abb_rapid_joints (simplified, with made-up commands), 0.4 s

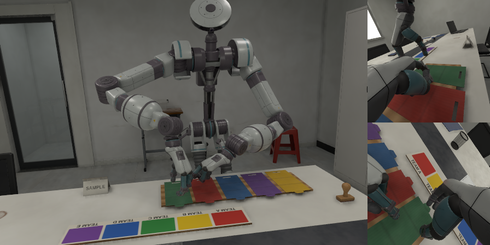R joints 69 60 -86 103 56 -59 29, 596 -323 88, -28 -22 -94, 88 32 -34, 57, tips 21 19 153, 30 97 155, 6 97 154. L joints 36 21 -61 97 51 -39 2, 498 -200 31, -14 -39 -91, -59 77 -24, 0, tips 44 -96 117, 40 -136 150, 7 -50 81. Torso joints 556. Base. Camera 1549 -426 564, -97 15 -21, 16 99 -6
T_ROB_R: MoveAbsJ [69.3,59.8,-85.7,103.0,55.8,-59.4,28.6], v10, fine, tool0;
T_ROB_R: g_MoveTo 57.3;
T_ROB_R: Set_thumb [21.4,19.3,153.4];
T_ROB_R: Set_index [29.9,96.9,154.5];
T_ROB_R: Set_middle [5.9,97.1,154.5];
T_ROB_L: MoveAbsJ [35.8,21.2,-61.2,96.7,50.9,-39.1,2.2], v10, fine, tool0;
T_ROB_L: g_MoveTo 0.0;
T_ROB_L: Set_thumb [44.1,-96.2,117.0];
T_ROB_L: Set_index [40.0,-136.2,149.6];
T_ROB_L: Set_middle [7.3,-50.4,80.6];
Set_torso [556.3];
Set_base [0.0,0.0,0.0];

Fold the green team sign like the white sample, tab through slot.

T_ROB_R: MoveAbsJ [66.4,57.0,-86.4,99.5,51.3,-51.5,26.8], v150, fine, tool0;
T_ROB_R: g_MoveTo 57.5;
T_ROB_R: Set_thumb [21.5,19.0,153.4];
T_ROB_R: Set_index [29.9,96.8,154.6];
T_ROB_R: Set_middle [6.0,97.2,154.4];
T_ROB_L: MoveAbsJ [35.7,21.1,-62.3,93.9,53.1,-36.6,-1.1], v80, fine, tool0;
T_ROB_L: Set_middle [7.3,-50.4,80.5];
Set_base [-0.2,0.0,0.0];
